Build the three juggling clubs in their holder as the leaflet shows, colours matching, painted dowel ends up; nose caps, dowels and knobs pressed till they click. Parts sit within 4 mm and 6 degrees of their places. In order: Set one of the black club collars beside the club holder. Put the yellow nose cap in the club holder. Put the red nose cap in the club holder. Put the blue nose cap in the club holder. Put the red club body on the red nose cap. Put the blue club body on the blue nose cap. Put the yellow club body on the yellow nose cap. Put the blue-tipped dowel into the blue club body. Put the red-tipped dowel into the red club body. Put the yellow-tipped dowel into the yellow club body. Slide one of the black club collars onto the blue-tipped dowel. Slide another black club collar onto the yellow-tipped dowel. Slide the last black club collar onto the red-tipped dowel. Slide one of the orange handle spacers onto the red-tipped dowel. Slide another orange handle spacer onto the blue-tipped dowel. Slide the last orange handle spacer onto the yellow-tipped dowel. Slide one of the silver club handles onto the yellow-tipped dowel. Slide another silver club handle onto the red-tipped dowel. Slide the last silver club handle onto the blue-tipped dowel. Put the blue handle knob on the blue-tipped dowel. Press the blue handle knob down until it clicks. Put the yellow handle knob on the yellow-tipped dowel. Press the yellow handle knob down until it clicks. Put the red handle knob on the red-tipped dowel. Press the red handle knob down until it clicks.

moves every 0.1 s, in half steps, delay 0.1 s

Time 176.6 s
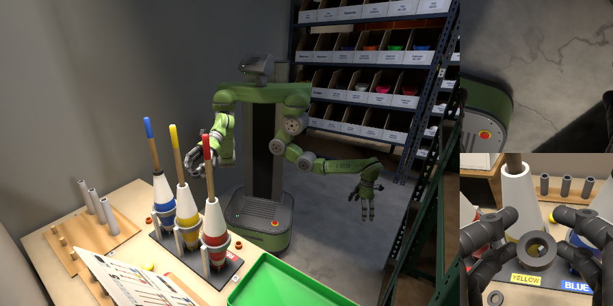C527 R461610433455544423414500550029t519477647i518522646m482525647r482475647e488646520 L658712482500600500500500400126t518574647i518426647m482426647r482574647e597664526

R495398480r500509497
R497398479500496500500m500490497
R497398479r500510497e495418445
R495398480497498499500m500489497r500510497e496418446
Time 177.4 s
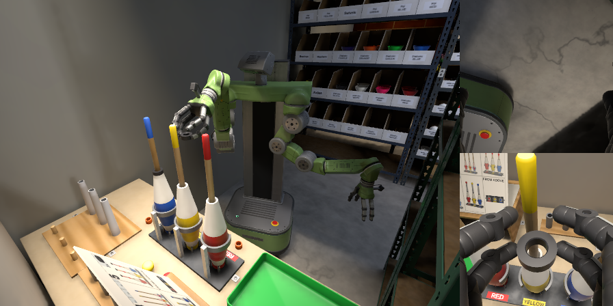C527 R459567423457545422412500548029t519477647i518522646m482525647r482475647e487606503 L658712482500600500500500400126t518574647i518426647m482426647r482574647e597663526

R499428485498502501500m500487497
R497446490m500487496
R498470496m500486496r500513497
hold
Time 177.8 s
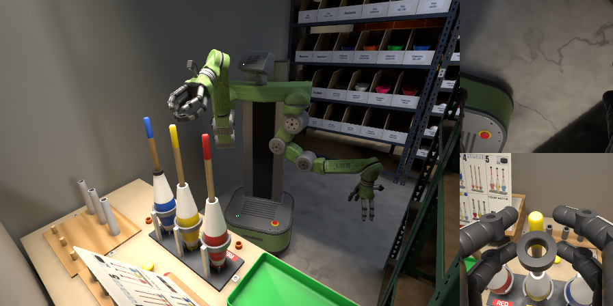C527 R459552420456545422413499549029t519477647i518522646m482525647r482475647e487593502 L658712482500600500500500400126t518574647i518426647m482426647r482574647e597663526

Rm500486496r500514496
hold
Rm500485496
R497498499r500515496
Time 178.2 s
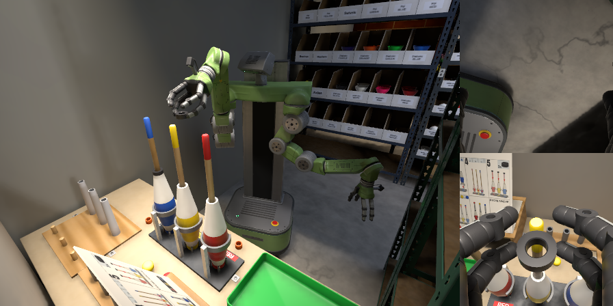C527 R459552419456544422413500549029t519477647i518522646m482525647r482475647e487594502 L658712482500600500500500400126t518574647i518426647m482426647r482574647e597663526

R487500482
R476500465m500484495
R474500461r500516495
R480502468
